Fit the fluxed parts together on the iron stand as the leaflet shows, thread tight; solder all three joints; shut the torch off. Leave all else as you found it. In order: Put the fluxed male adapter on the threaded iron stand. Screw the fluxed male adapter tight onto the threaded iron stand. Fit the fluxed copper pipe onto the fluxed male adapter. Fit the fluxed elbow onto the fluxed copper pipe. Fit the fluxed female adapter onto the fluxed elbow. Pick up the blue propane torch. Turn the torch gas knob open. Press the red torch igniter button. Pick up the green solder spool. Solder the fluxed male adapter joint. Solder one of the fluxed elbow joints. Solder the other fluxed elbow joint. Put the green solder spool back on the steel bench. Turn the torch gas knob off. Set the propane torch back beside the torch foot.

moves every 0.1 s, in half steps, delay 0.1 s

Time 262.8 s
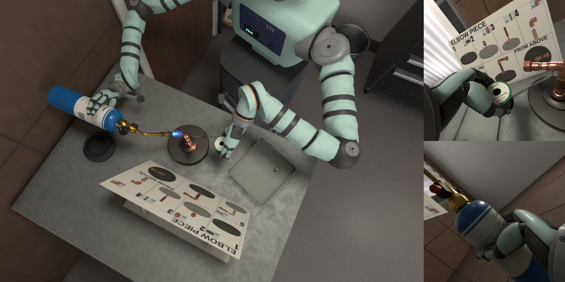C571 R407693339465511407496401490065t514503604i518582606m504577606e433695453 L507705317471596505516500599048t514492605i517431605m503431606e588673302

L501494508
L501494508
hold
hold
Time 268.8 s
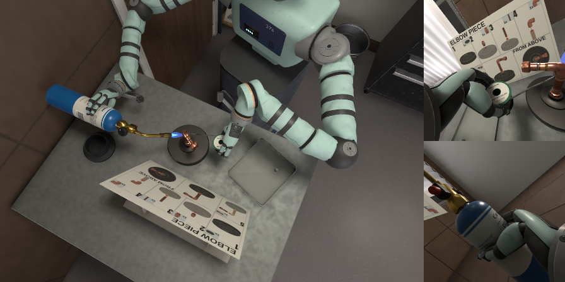C571 R407692338465511407496401490064t513503604i518582606m504578606e433695452 L506705318471596505516500599049t513492604i518431605m503431606e587673302

R495484498
R497484497 L505496502
R497484499 L505496502
R497484499 L504496501
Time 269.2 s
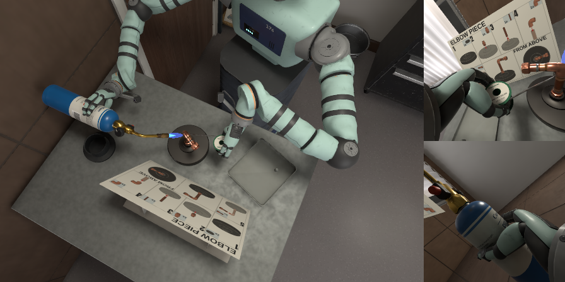C571 R405690337465511407496401490064t513503604i518582606m504578606e433694451 L507705318471596505516500599049t513492604i518431605m503431606e587673302

R500486500
R503490503
hold
hold
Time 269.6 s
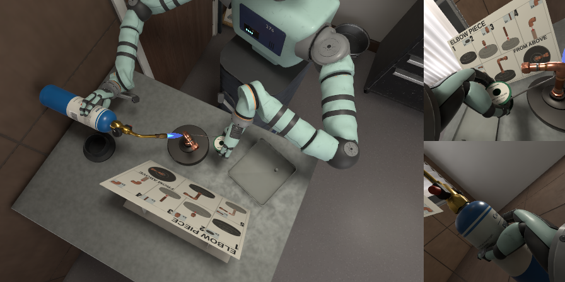C571 R404689336466511407496401490064t513503604i518582606m504578606e432693451 L507705318471596505516500599049t513492604i518431605m503431606e588673302

hold
Rt504545489
hold
hold
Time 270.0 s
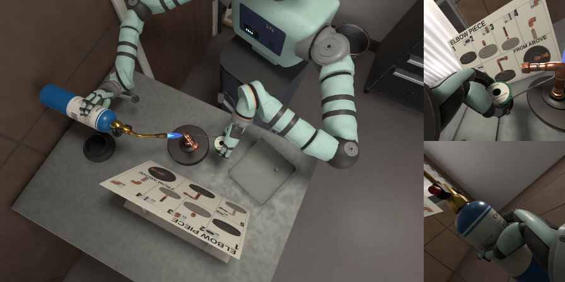C571 R404689336465511407496401490064t513503604i518582606m504578606e432693451 L507705318471596505516500599049t513492604i518431605m503431606e588673302

hold
Rt501545489
hold
hold
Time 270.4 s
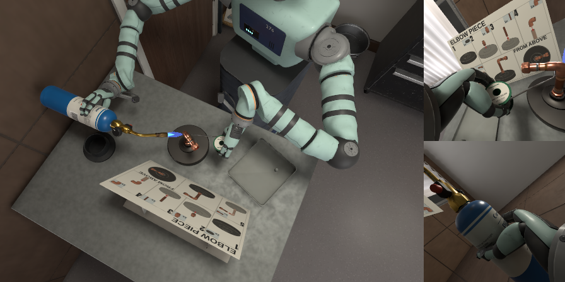C571 R404689336465511407496401490064t515503604i518582606m504577606e432693451 L507705318471596505516500599049t513492604i518431605m503431606e588673302

hold
hold
hold
hold
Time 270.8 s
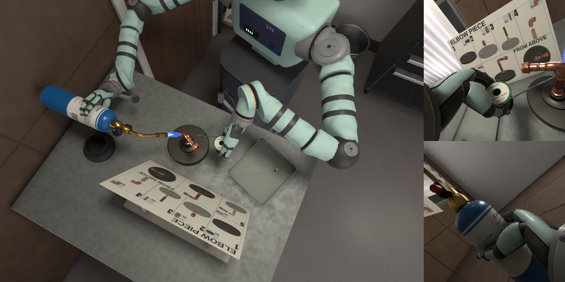C571 R404689336465511407496401490064t514503604i518582606m504577606e432693451 L507705318471596505516500599049t513492604i518431605m503431606e588673302

hold
hold
hold
Rt500545490
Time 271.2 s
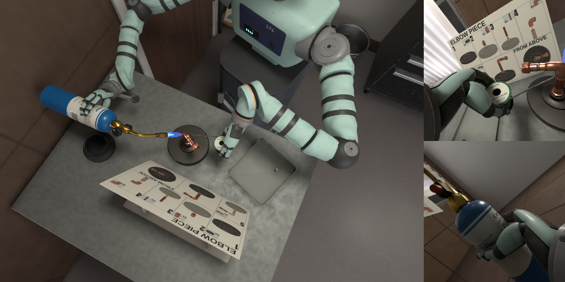C571 R404689336465511407496401490064t514503604i518582606m504577606e432693451 L507705318471596505516500599049t513492604i518431605m503431606e588673302

hold
hold
L506494504e496512501
L506496504e496512501
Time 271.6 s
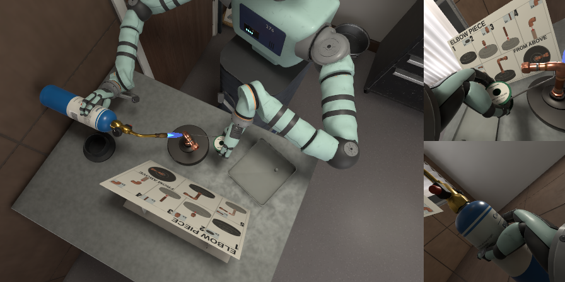C571 R404689336465511407496401490064t513503604i518582606m504578606e432693451 L507705318471596505516500599049t513492604i518431605m503431606e588673302

hold
L504496505
hold
L506496504
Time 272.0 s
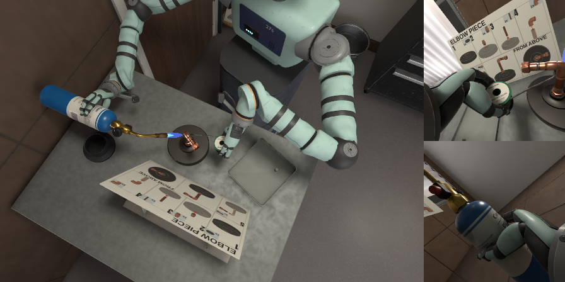C571 R404689336465511407496401490064t513503604i518582606m504578606e432693451 L507705318471596505516500599049t513492604i518431605m503431606e587674302

L506496504
L504496505
L504494505
hold
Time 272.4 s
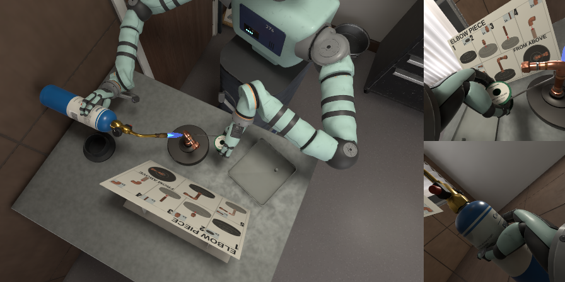C571 R404689336465511407496401490064t513503604i518582606m504578606e432693451 L507706319471596505516500599049t513492604i518431605m503431606e587674302

hold
hold
hold
hold
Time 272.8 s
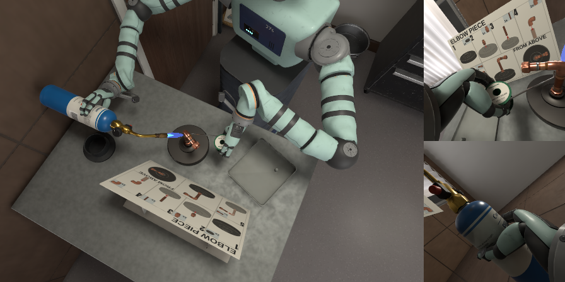C571 R404689336465511407496401490064t513503604i518582606m504578606e432693451 L507705319471596505516500599049t513492604i518431605m503431606e587674302

hold
hold
hold
hold
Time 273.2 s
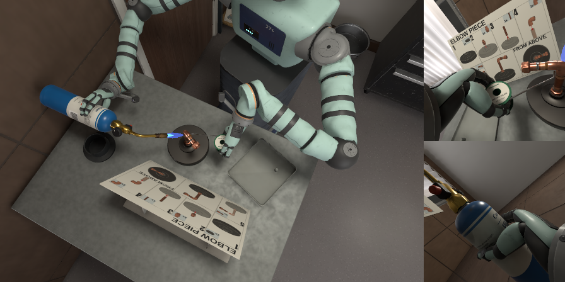C571 R404689336465511407496401490064t513503604i518582606m504578606e432693451 L507705319471596505516500599049t513492604i518431605m503431606e587674302

hold
hold
hold
hold
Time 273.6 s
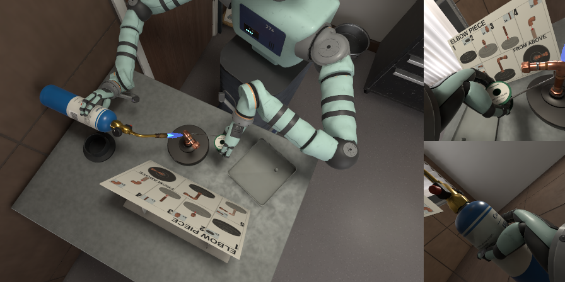C571 R404689336465511407496401490064t513503604i518582606m504578606e432693451 L507705319471596505516500599049t513492605i518431605m503431606e587674302

hold
hold
hold
hold
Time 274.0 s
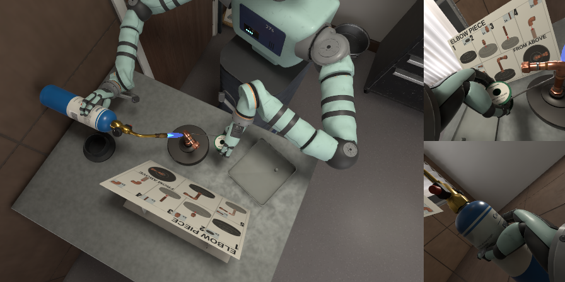C571 R404689336465511407496401490064t513503604i518582606m504578606e432693451 L507705319471596505516500599049t513492605i518431605m503431606e587674302

hold
hold
hold
hold
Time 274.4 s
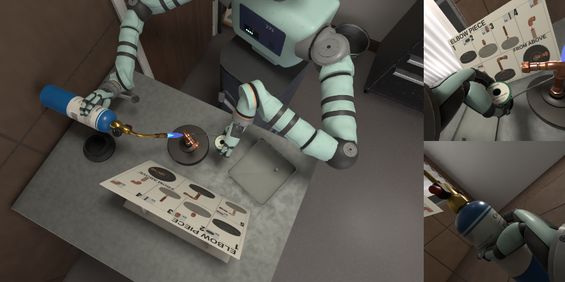C571 R404689336465511407496401490064t513503604i518582606m504578606e432693451 L507705319471596505516500599049t513492605i518431605m503431606e587674302

hold
hold
hold
hold
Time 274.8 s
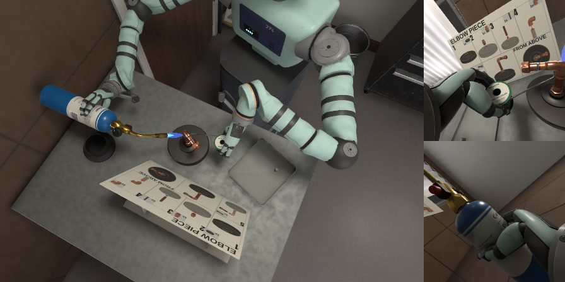C571 R404689336465511407496401490064t513503604i518582606m504578606e432693451 L507705319471596505516500599049t513492604i518431605m503431606e587674302

hold
hold
hold
hold
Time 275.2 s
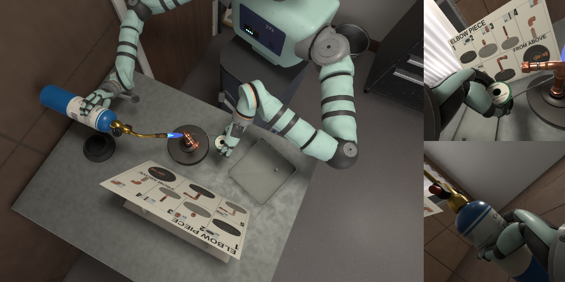C571 R404689336465511407496401490064t513503604i518582606m504578606e432693451 L507705319471596505516500599049t513492604i518431605m503431606e587674302

hold
hold
hold
hold
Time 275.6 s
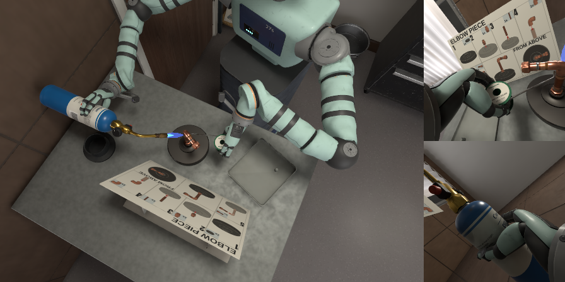C571 R404689336465511407496401490064t513503604i518582606m504578606e432693451 L507705319471596505516500599049t513492605i518431605m503431606e587674302

hold
hold
hold
hold
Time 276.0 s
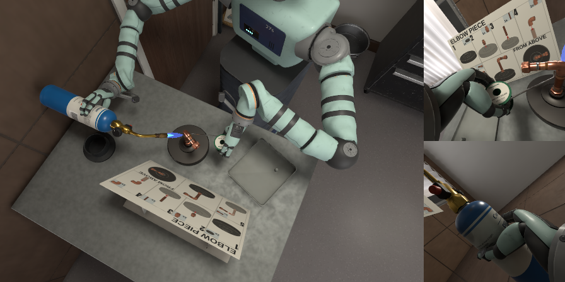C571 R404689336465511407496401490064t513503604i518582606m504578606e432693451 L507705319471596505516500599049t513492605i518431605m503431606e587674302

hold
hold
hold
hold
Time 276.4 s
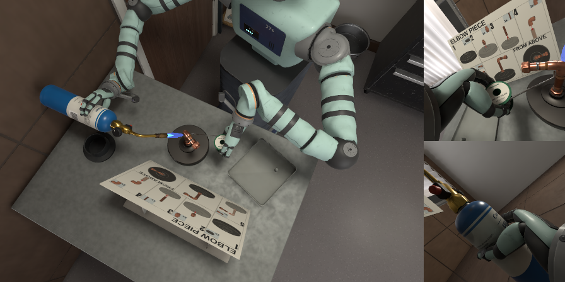C571 R404689336465511407496401490064t513503604i518582606m504578606e432693451 L507705319471596505516500599049t513492605i518431605m503431606e587674302

hold
hold
hold
R506494504 L507496502
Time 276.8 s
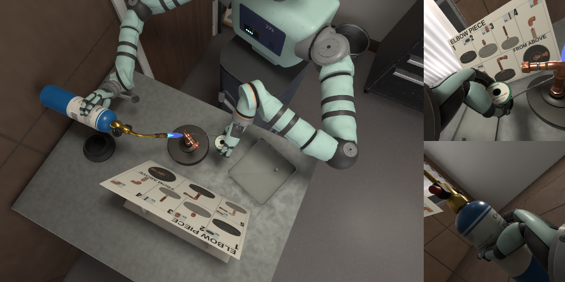C571 R404689336465511407496401490064t513503604i518582606m504578606e432693451 L507705319471596505516500599049t513492605i518431605m503431606e587674302

R508496505 L511498500
R510498505 L511498502
R510498505 L509496507
R510498505 L507496512
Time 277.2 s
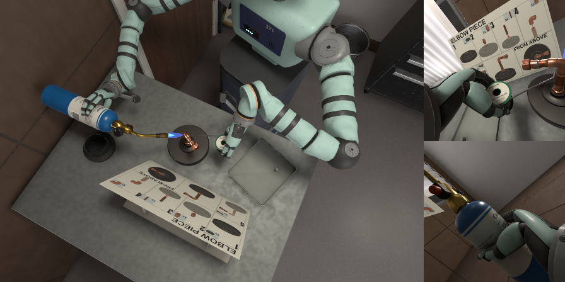C571 R405690337465511407496401490064t513503604i518582606m504578606e432694451 L509706318471596505516500599049t513492604i518431605m503431606e589674302

R508498505e499496496 L505496513
L502496510
L500494506
L499494504
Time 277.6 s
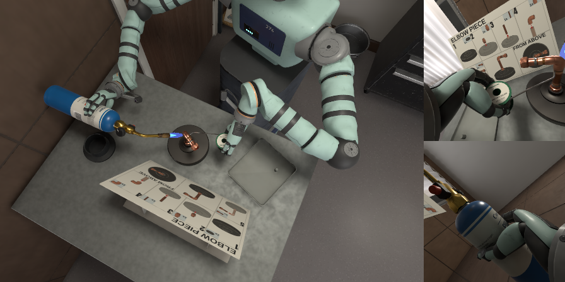C571 R406691337465511407496401490064t513503604i518582606m504578606e432694451 L509706320471596504516500599049t513492604i518431605m503431606e588674302

L497496503
L497496503
L499494503
L499494503
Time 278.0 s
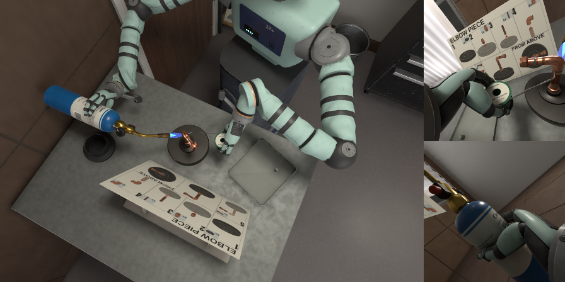C571 R406691337465511407496401490064t513503604i518582606m504578606e432694451 L508706321471596505516500599049t513492604i518431605m503431606e586674302

hold
L499494504
R503492503 L499492504
hold
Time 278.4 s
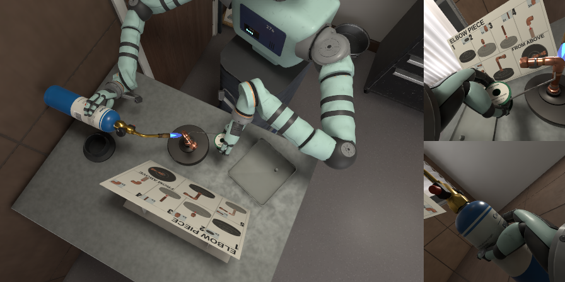C571 R406691337465511407496401490064t513503604i518582606m504578606e432694451 L507706321471596505516500599049t511492604i518431605m503431606e586674302

Lt506465491i499524495m501514496
hold
hold
hold
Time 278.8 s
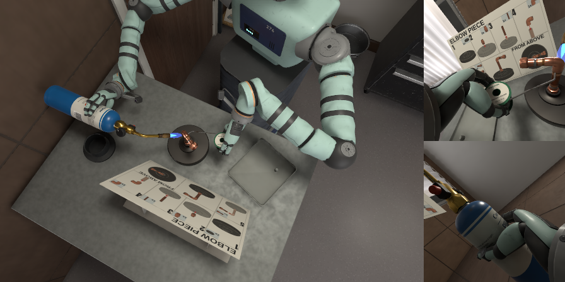C571 R406691337465511407496401490064t513503604i518582606m504578606e432694451 L507706321471596505516500599049t512492604i517431605m503431605e586673302

hold
hold
hold
hold
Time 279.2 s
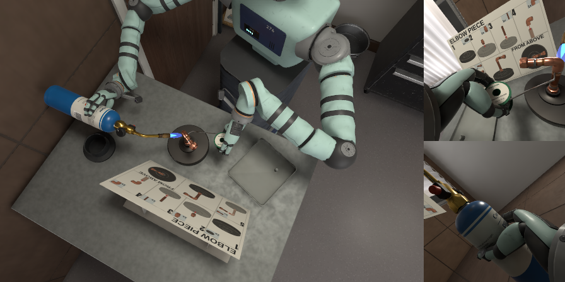C571 R406691337465511407496401490064t513503604i518582606m504578606e432694451 L507706321471596505516500599049t512492604i517431605m503431605e586673302

hold
hold
hold
hold
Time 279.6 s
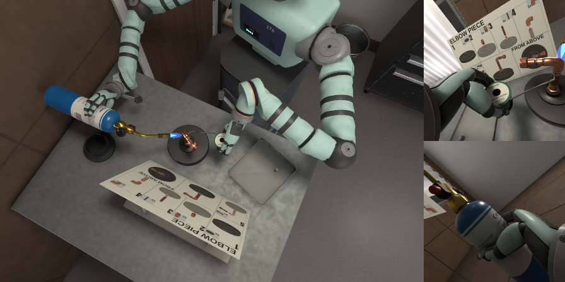C571 R406691337465511407496401490064t513503604i518582606m504578606e432694451 L507706321471596505516500599049t512492604i517431605m503431605e586673302

hold
hold
Lt507465491m501513497
hold
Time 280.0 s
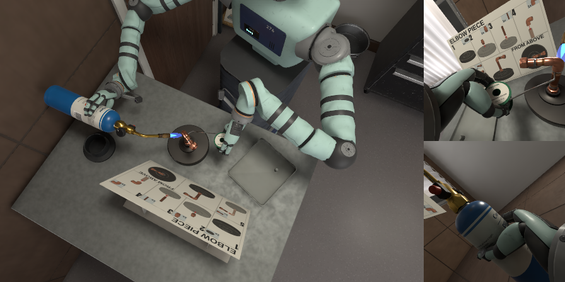C571 R406691337465511407496401490064t513503604i518582606m504578606e432694451 L507706321471596505516500599049t512492604i517431605m503431605e586673302

hold
R501494504
hold
R501492504
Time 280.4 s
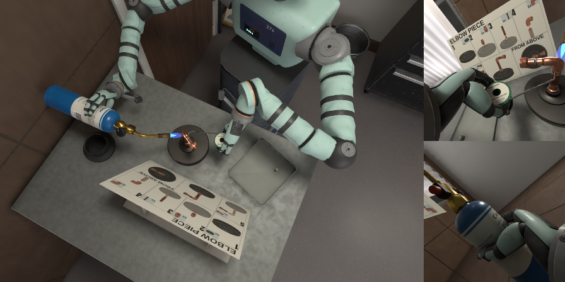C571 R406691337465511407496401490064t513503604i518582606m504578606e432694451 L507706321471596505516500599049t512492604i517431605m504431605e586673302

hold
hold
hold
Rt503545490
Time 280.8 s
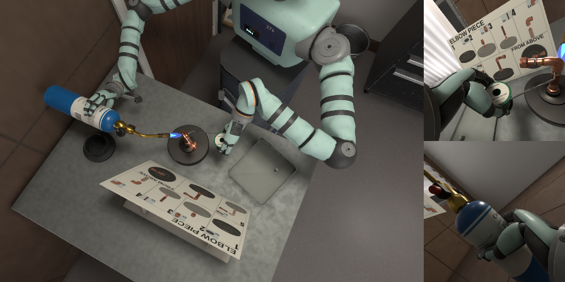C571 R406691337465511407496401490064t513503604i518582606m504578606e432694451 L507706321471596505516500599049t512492604i517431605m504431605e586673302

hold
hold
hold
hold
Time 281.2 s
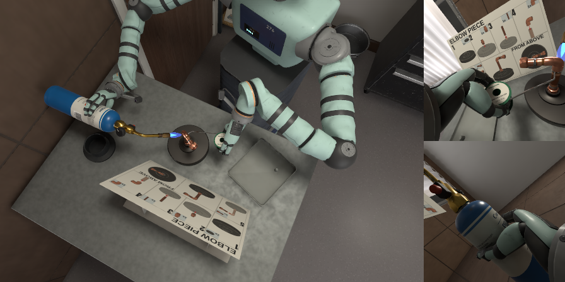C571 R406691337465511407496401490064t514503604i518582606m504577606e432694451 L507706321471596505516500599049t512492604i517431605m504431605e586673302

hold
hold
hold
hold
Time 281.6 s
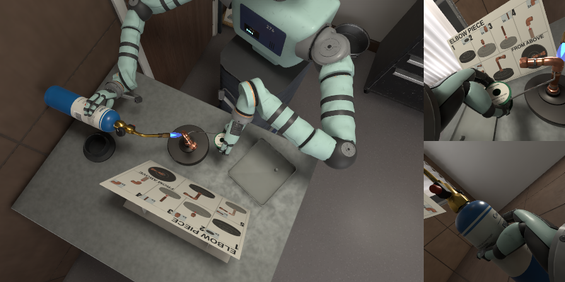C571 R406691337465511407496401490064t514503604i518582606m504577606e432694451 L507706321471596505516500599049t512492604i517431605m504431605e586673302

hold
hold
Rt501545490m500485498
hold
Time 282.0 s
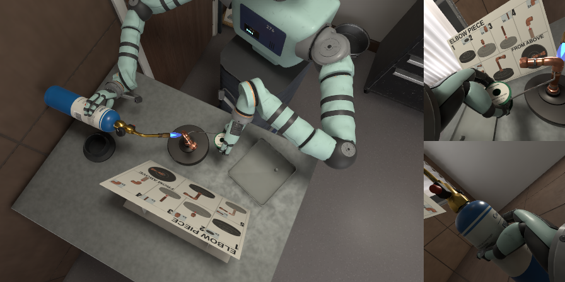C571 R406691337465511407496401490064t514503604i518582606m504577606e432694451 L507706321471596505516500599049t512492604i517431605m504431605e586673302

hold
hold
hold
hold
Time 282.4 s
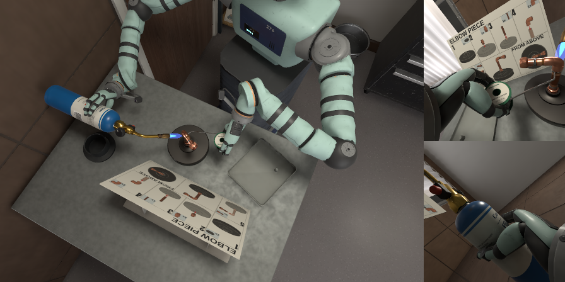C571 R406691337465511407496401490064t514503604i518582606m503577606e432694451 L507706321471596505516500599049t512492604i517431605m504431605e586673302

R503490503 L501496504
R505480496 L508496504
R507470491 L514496503
R513468489 L520492501
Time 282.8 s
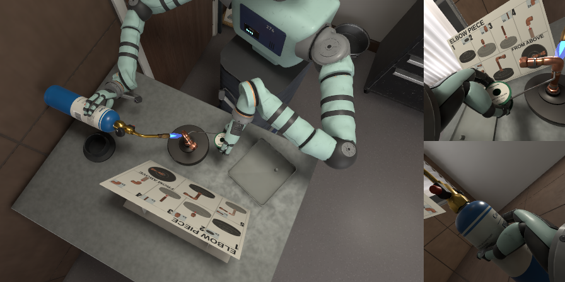C571 R406690337465511407496401490064t514503604i517582606m503577606e432693451 L508706321471596505517500599049t514492605i517431605m504431605e586673302

R519472489 L522486501
R523474492 L521478499
R519476495 L519474495
R512482498 L517472494
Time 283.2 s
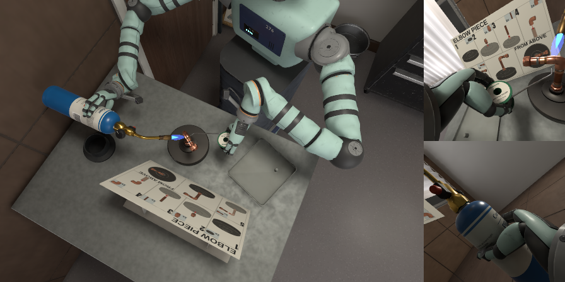C571 R409686334465511407496401490064t514503604i517582606m503577606e432693449 L511704320471596505516500599048t517492605i517431605m504432605e590671302

R507490502 L514472493t500464490
L509476490
L504482492
L503488497
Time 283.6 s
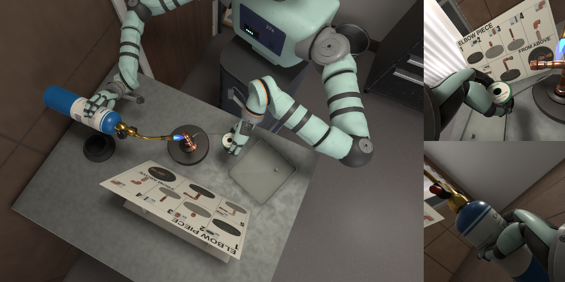C571 R410685333465511407496401490064t514503604i517582606m503577606e432693449 L514699318471596505516500599048t517492605i517431605m504432605e594668302

Lt500464490
hold
hold
Rt500545490m501485498 Lt500465490
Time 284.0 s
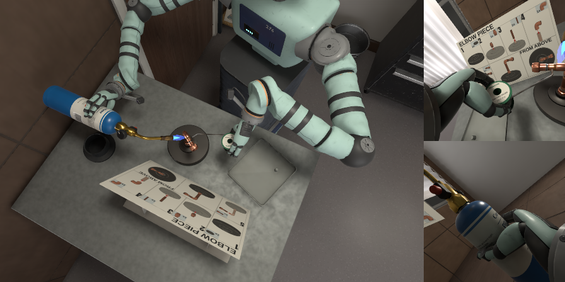C571 R410685333465511407496401490064t514503604i517582606m503577606e432693449 L514698317471596505516500599048t516492605i517431605m504432605e594667302

hold
hold
hold
hold
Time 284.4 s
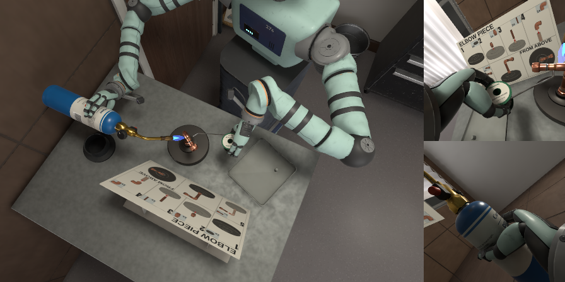C571 R410685333465511407496401490064t512503604i518582606m504578606e432693449 L514698317471596505516500599048t514492604i517431605m504431605e594667302

hold
hold
hold
Rt503545490 Lt501464491
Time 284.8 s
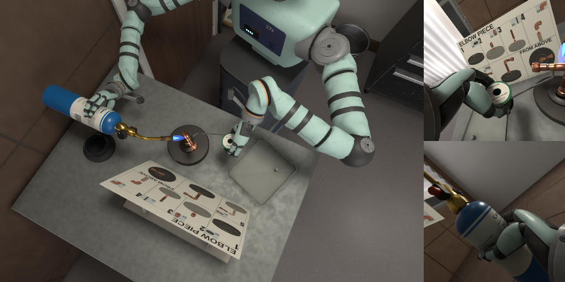C571 R410685333465511407496401490064t512503604i518582606m504578606e432693449 L514698317471596505516500599048t514492604i517431605m504431605e594667302

hold
hold
hold
hold
